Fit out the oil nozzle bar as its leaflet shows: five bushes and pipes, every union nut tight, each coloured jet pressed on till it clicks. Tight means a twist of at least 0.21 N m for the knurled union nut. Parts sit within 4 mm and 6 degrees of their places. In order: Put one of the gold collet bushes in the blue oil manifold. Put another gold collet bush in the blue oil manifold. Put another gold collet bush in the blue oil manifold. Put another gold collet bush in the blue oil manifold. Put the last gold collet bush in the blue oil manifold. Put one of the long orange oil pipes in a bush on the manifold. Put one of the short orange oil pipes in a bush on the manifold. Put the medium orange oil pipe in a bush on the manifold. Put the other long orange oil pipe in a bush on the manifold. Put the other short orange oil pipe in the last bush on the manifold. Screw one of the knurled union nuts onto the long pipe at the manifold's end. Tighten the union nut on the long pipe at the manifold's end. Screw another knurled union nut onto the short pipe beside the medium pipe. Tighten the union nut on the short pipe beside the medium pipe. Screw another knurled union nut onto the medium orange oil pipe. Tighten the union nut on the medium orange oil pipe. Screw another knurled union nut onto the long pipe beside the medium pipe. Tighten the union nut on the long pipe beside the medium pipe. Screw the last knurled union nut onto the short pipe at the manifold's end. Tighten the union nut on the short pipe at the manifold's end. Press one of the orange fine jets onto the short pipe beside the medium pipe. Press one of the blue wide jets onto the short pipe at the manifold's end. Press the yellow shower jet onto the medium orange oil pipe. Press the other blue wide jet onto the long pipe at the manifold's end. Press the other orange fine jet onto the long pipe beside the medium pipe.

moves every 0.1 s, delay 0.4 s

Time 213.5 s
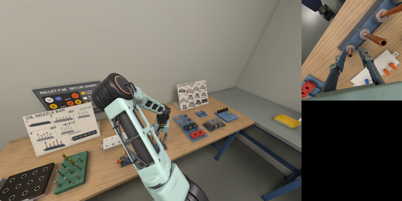C533 R517662367500600500402500520044e472536317

R481499523501446500500e511498506
R479500522501446501500e510499507
R478501522500446500500e510501508
R478502522500445500500e510502509
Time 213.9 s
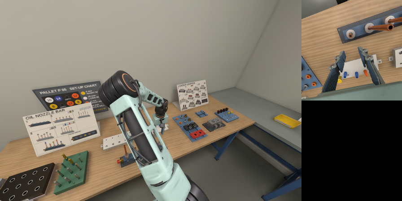C533 R514657378500600500409500458044e476535319

R478503521501446501500e509503510
R478504520501446501500e509504510
R477505520501445500500
R477506520500445500500
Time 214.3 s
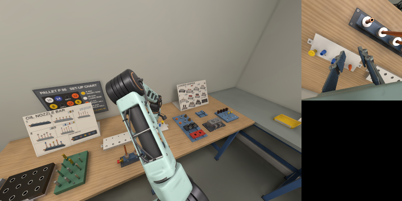C533 R505657388500600499469500405044e480535323

R478507519500446500500
R481509518500450501500
R485510515500457501500
R491507509501473501500
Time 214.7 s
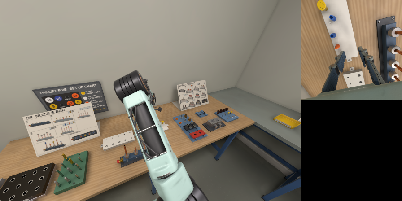C533 R495659397500600500549500413044e484537327

R497502503
hold
hold
hold
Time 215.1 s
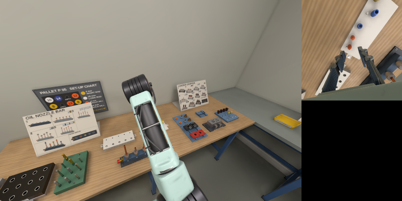C533 R487663405500600499595500469044e488542333

hold
R500510500500500500486
R500520500
R500524500
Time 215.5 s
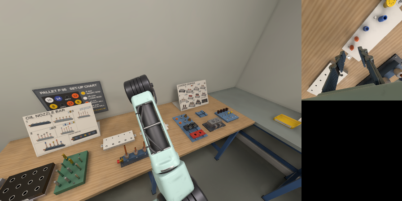C533 R486663405499600500597501477044e488542334

R500520500
R500515500
R500511500
hold
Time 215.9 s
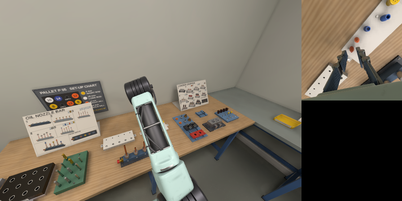C533 R486669405499600500597501477030e488544335

R500501500
hold
hold
R500500500500500500470
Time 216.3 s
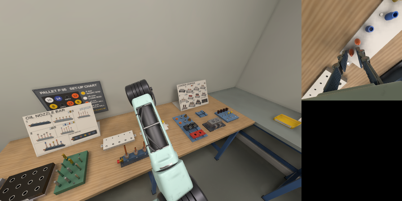C533 R486675405499600500597501477030e488548338

hold
hold
hold
hold
hold
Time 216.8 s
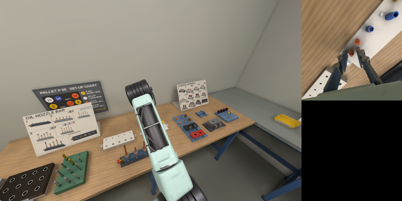C533 R486675405499600500597501477028e488548338

R500499500
R500491500
R499481498
R497474491
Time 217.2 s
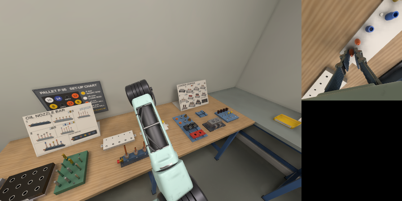C533 R486675405499600500597501477017e488548338

R495471482
R493472471
R490475461
R488479456
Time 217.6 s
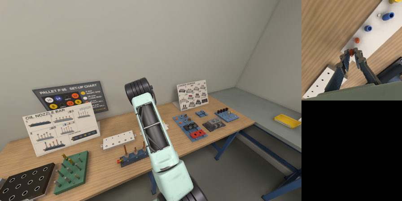C533 R486669405499600501597501477017e488546336

R489482455e495474465
R489484454e497475465
R488484452
R489486452
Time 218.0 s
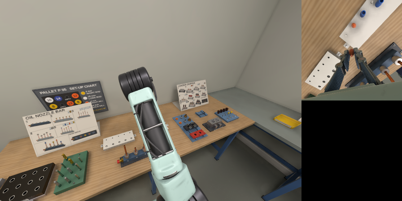C533 R482658391499600501597501477017e488533325

R490488452
R491490453
R491491454
R494496463
